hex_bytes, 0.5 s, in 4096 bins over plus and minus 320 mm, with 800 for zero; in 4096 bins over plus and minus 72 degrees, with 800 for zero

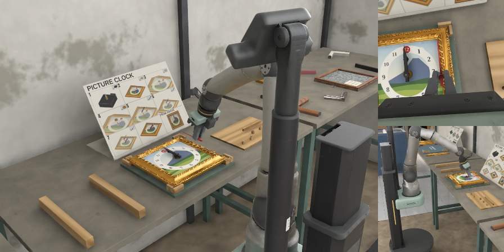R 11 674 1358, -25 92 30, 75 -1 66, 12. Base. Camera 764, -1 42 91, 100 3 0

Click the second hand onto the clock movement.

81E6168448067E07F2FF8800800800
